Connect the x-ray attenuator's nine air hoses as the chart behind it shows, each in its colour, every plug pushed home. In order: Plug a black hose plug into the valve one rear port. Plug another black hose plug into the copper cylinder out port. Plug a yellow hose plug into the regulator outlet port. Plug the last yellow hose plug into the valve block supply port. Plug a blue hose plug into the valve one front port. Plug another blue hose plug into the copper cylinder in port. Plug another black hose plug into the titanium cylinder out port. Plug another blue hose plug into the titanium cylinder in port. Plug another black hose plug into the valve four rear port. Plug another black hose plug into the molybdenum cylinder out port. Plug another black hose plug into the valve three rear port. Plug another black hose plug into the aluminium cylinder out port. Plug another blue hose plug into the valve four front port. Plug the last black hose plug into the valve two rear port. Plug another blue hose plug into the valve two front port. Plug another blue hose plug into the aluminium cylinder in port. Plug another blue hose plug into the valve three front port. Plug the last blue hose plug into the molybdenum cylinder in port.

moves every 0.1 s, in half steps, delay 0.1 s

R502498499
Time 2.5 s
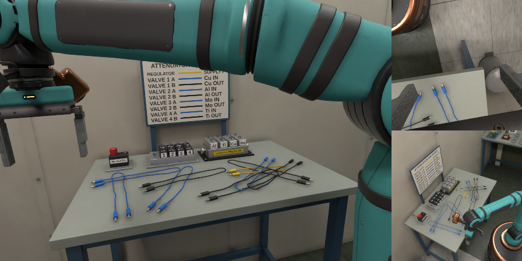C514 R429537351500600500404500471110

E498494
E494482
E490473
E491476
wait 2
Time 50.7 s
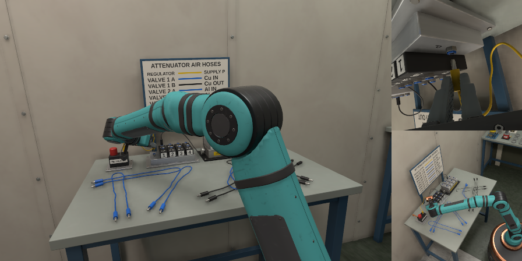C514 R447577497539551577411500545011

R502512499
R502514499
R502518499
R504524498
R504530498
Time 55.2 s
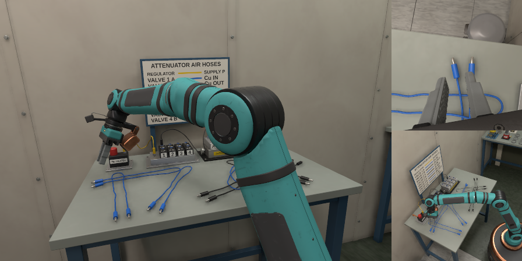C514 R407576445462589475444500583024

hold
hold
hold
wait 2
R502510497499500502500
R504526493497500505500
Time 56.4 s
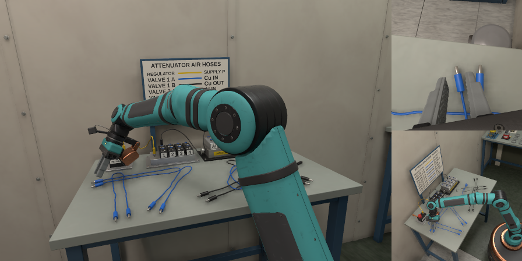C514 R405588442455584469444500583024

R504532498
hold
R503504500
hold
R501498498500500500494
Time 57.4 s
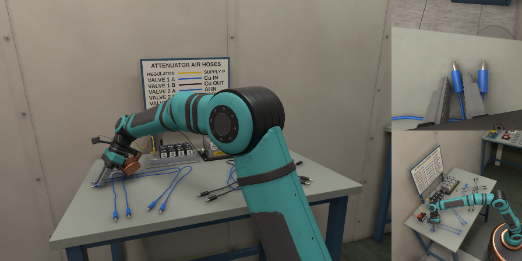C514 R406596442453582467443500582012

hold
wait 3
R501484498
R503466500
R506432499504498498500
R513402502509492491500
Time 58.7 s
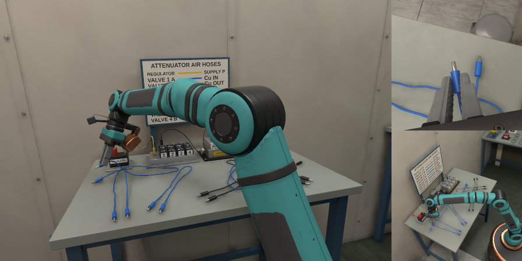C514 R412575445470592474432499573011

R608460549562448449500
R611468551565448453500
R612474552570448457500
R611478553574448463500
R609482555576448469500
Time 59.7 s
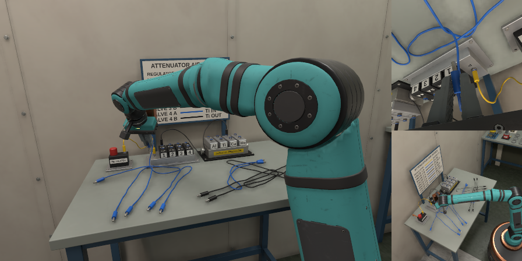C514 R452566468509581558401500515011

R534528617546468498500
R515526608528480499500
R507522594
R503514570
R502506548
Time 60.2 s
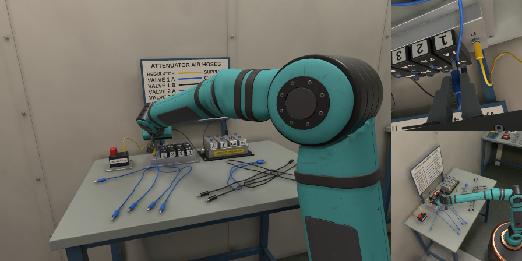C514 R458571489496560580400501495011

R502500528
hold
hold
R502498500
hold
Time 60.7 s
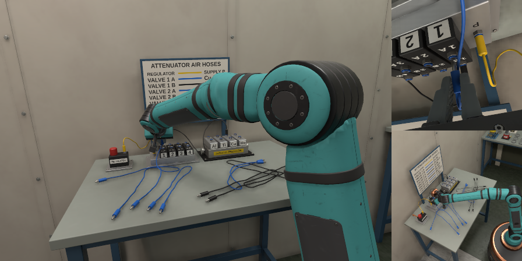C514 R458572496496559580400501494011

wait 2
R500498498
R500502498
R500506498
R502512498
R502518498
R502524498
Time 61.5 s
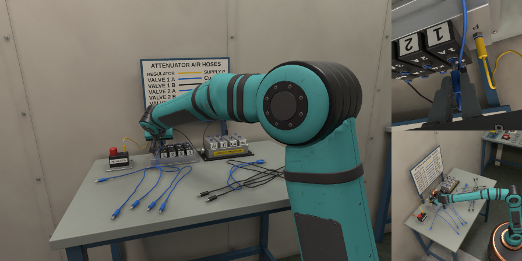C514 R458573496496559580400501494011

R502530498
R502536498
R502530498
R502526498
R502506498
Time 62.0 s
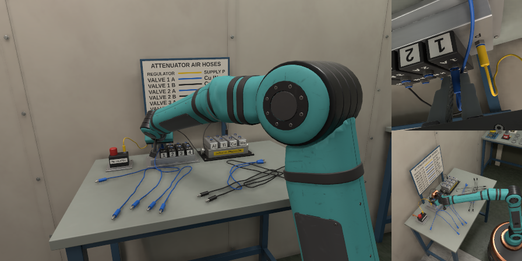C514 R458576496495558582400500494011

R502496498
R502494498
hold
R502492498
hold
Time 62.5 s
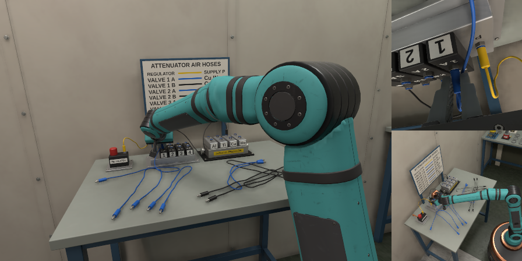C514 R458576496496559580400501494011

hold
R502496498
hold
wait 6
R502496498500500500513
hold
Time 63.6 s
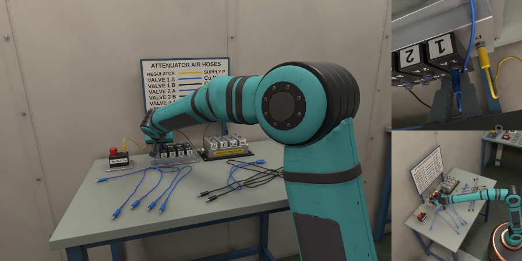C514 R458576496496559580400501494011

hold
R502494492
R503484478
R501468452
R499452420498502500500
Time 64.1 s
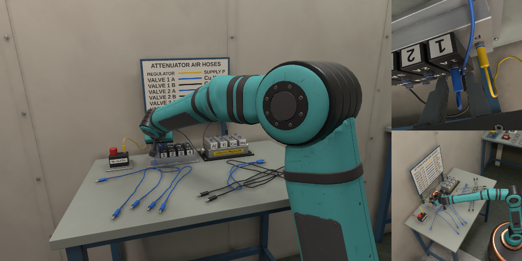C514 R458576494496560580400501494024

R484444399488512501500
R464444390470530502500
R444452398452546504500
R434464414438556508500
R428476428433562512500
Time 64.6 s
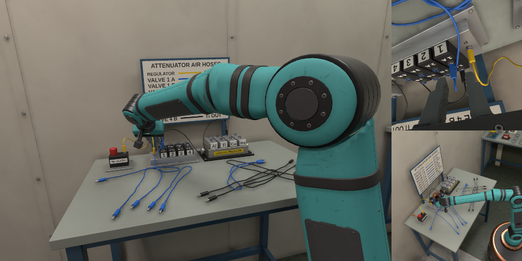C514 R453566476507571571400499510024

R427482439430564518500
R422486446432566525500
R422488451434566531500
R421490455437566537500
R420494459440566541500
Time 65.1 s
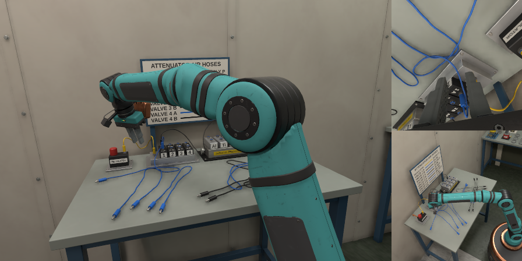C514 R438563466515595529414499550024

R418498462444566546500
R416500464448566551500
R416504466453564555500
R412508467459564557500
R411514465468556553500
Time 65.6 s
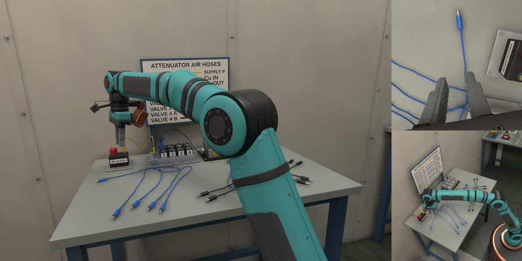C514 R422564458488599493443499582024

R411522468477546544500
R425526474483532532500
R443526481
R464520488
hold
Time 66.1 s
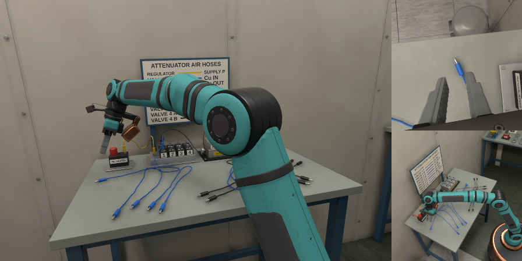C514 R407568453463592486466500594024

hold
hold
hold
R501518498498496506500
R499542496496488511500
R498578495490474522500
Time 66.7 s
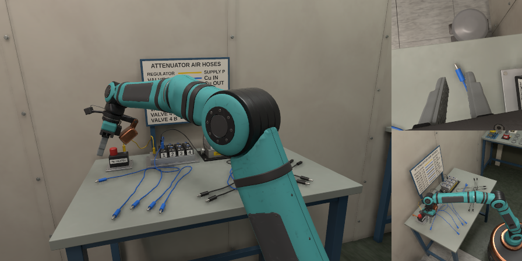C514 R405570453462591486466500594024

R498602495485464533500
R499614497485466531500
R503610499489474523500
R502582496
R504554498498494508494
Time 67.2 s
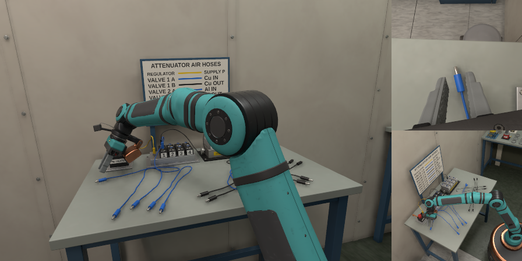C514 R404588452452583471449500586024

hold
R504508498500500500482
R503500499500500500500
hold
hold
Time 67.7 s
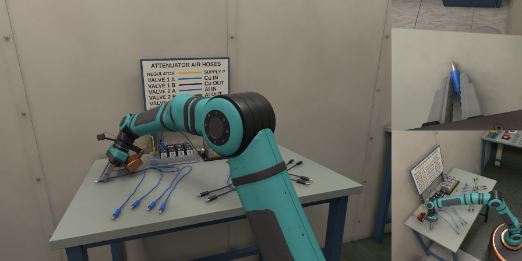C514 R405595452450581469447500585011

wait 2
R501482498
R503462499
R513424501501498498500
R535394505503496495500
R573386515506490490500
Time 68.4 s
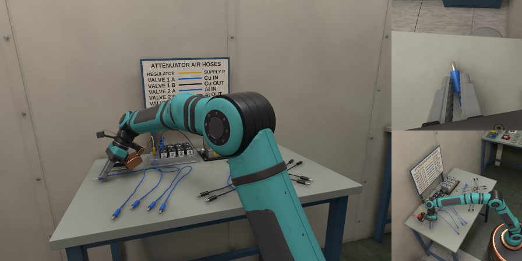C514 R405591452450581469447500585011

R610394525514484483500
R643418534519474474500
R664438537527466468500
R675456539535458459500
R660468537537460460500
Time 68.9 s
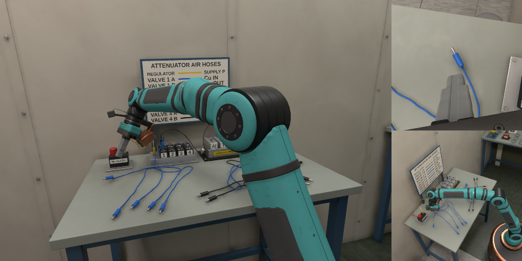C514 R424573457463589471437499578000

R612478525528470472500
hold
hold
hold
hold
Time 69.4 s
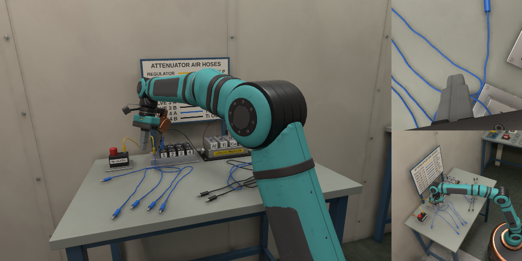C514 R444569462483597482424499565000

R503496497500500500524
hold
hold
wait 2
R493498498
R479498494
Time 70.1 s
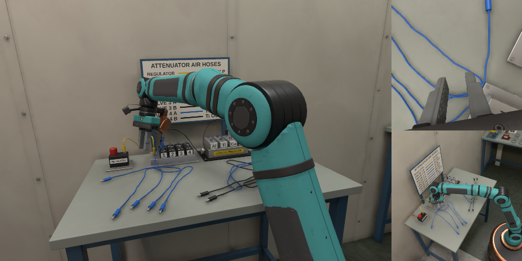C514 R445569462484597482424499565024

R448500489494504505500
R412502480486508512500
R380510474479514518500
R359520470474518525500
R363526471475518526500
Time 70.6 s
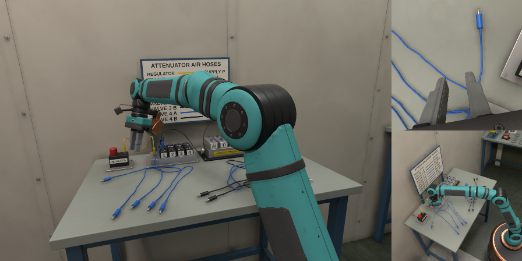C514 R433570460479595478426500567024

R378534473477516522500
R405532479484512516500
R435530485
R461518489
hold
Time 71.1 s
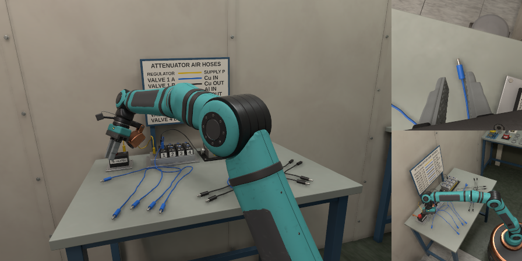C514 R411576455465588468433500574024

R494502497
hold
hold
hold
R503510497497500503500
R505526494495500506500
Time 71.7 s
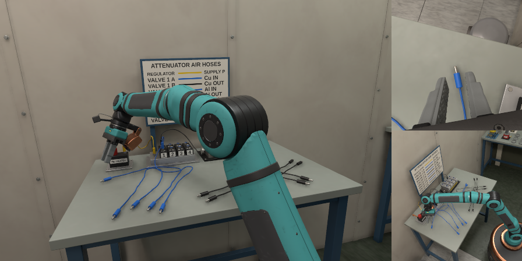C514 R408578454464588468433500574024

R505552491488500513500
R505570491485498519500
R505578494485498516500
R503574497
R503554497495500506500
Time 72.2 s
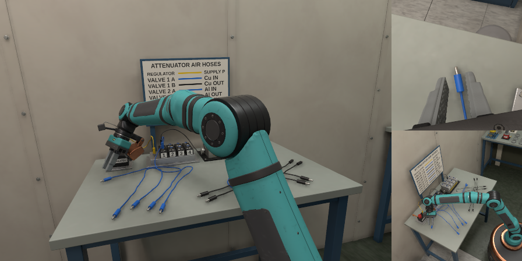C514 R409588453458582462433500574024

R503534497
hold
hold
hold
R503498500501500499494
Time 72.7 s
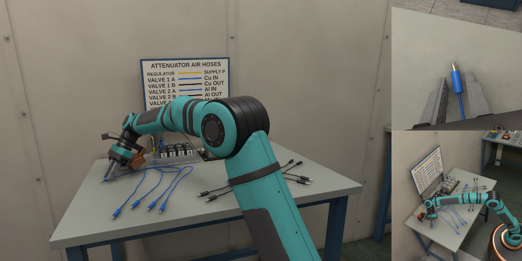C514 R409595453456580460433500574024

hold
R501496499
R501496499
R501496499500500500482
hold
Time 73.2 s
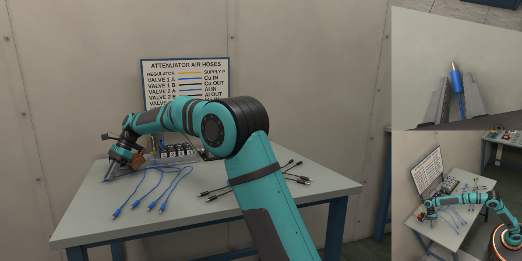C514 R409596453456581460433500574018

hold
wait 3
R501482499
R504462498
R513426501
R530398506504496498500
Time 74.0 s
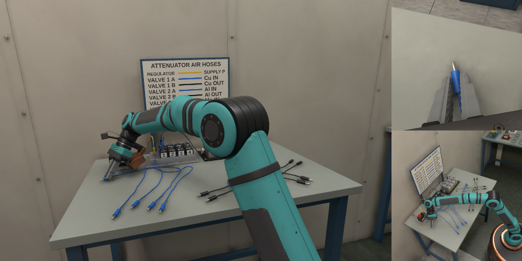C514 R409594453456581460433500574011

R566386514510492492500
R604394522515486487500
R638416531523478478500
R659436537531472471500
R669456541541464465500
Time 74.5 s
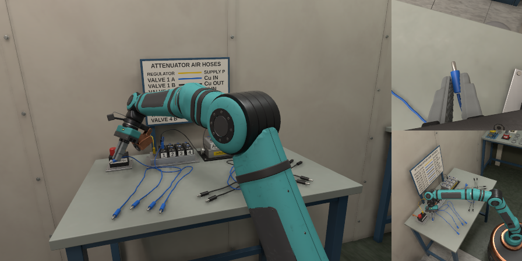C514 R421576456463585463429499570011

R673466542549460461500
R678470542555456463500
R678474543560454463500
R679476544562454467500
R679478543565454468500
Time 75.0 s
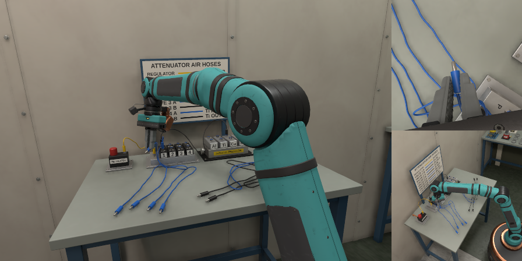C514 R454569465490599486413498549011

R679480544566454472500
R679480545568454476500
R678482544570454482500
R676482545569454487500
R675484547570454491500
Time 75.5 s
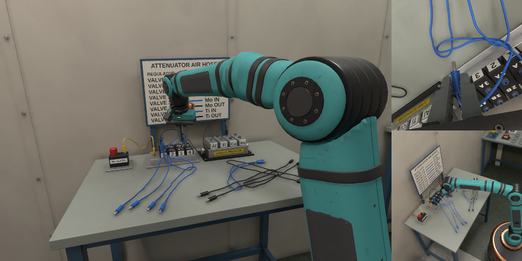C514 R487565473505596528402499521011

R673484549570456496500
R669488554568458498500
R665490561562462501500
R653498574554468504500
R640504590544474504500
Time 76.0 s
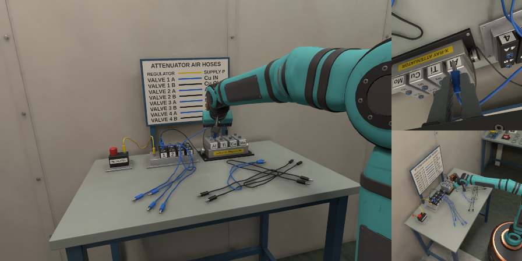C514 R519563484493575566400498490011

R610514609532482503500
R576520620522490502500
R539522617514494501500
R512518601
R499510576
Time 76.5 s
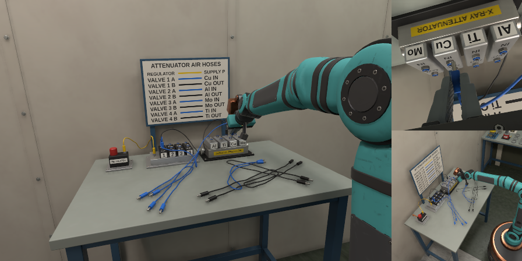C514 R539566504481560578403499477011

R494506550
R495502528
hold
hold
R498496500
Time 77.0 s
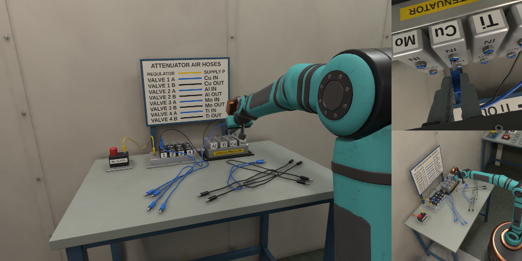C514 R539568514481559579403500477011

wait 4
R499498498
R497496497
hold
R497496497
hold
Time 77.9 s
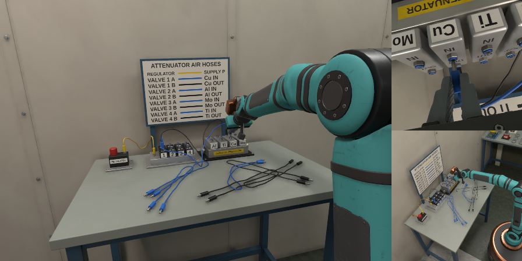C514 R538568515481559579403500477011

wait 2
R500498498
hold
R500504498
R500510498
R500518498
R500524498
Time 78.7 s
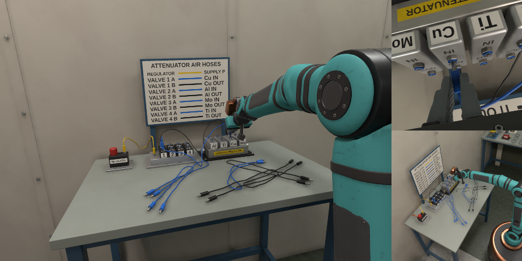C514 R538569514481559579403500477011

R499530498
R499536498
R499530498
hold
R499506498
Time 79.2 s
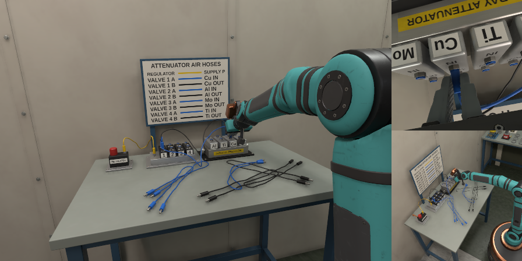C514 R538572514481556580403500477011

R499496498
R499494498
hold
hold
hold
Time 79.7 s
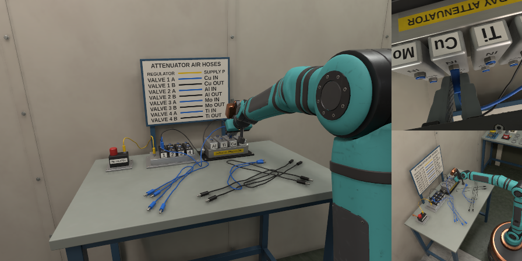C514 R538572514481559579403500477011

R499494498500500500513
hold
hold
hold
R502494490
R506486477
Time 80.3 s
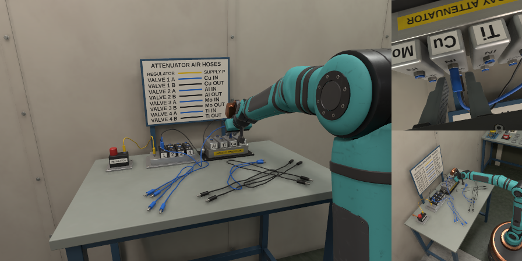C514 R538571514481559579403500477024

R514474450
R524458415498500500500
R540450382488494497500
R557454357471486491500
R567466352450476484500
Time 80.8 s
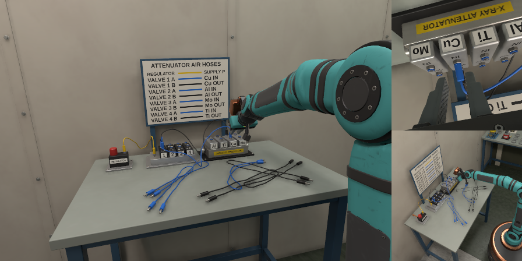C514 R542566502481561577403500476024

R571480355432468476500
R574490361421462470500
R578498366416460462500
R582502367416458457500
R584506369417458452500
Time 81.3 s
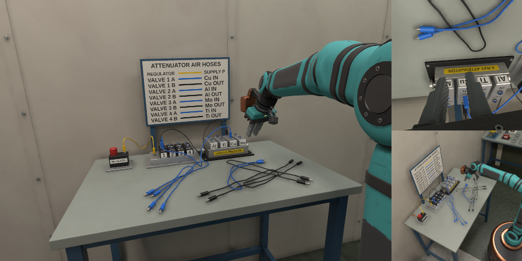C514 R556563475481590539411501455024

R585510373419458449500
R586512374420458443500
R587518373425458440500
R590524372432460438500
R585530378443466444500
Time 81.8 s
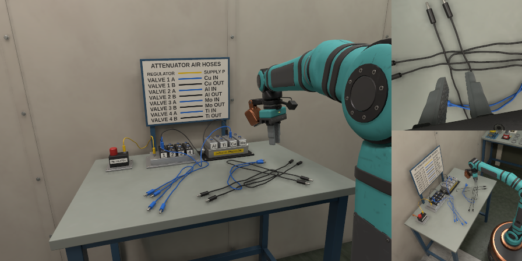C514 R572567451512599489428501431024

R579536390459474456500
R564536413473484470500
R545532436
R527524460
hold
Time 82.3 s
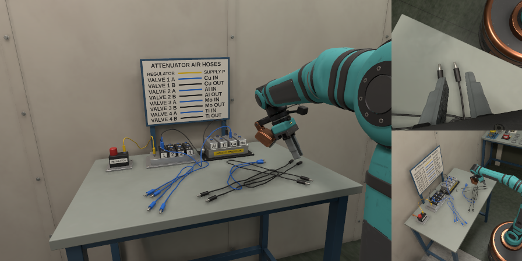C514 R585573433537588471438500421024

hold
hold
hold
R504514502498500497500
R508532504496500495500
R508564507491500489500
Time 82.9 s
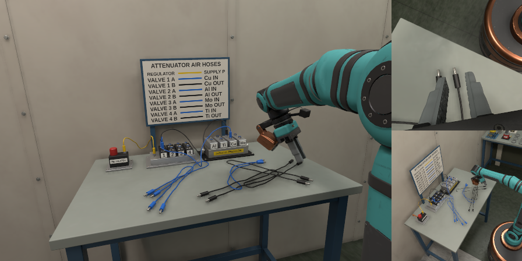C514 R586575431538587470438500421024

R508586507486502483500
R505596503488502484500
R504592502
R502566499497500492500
R500542497
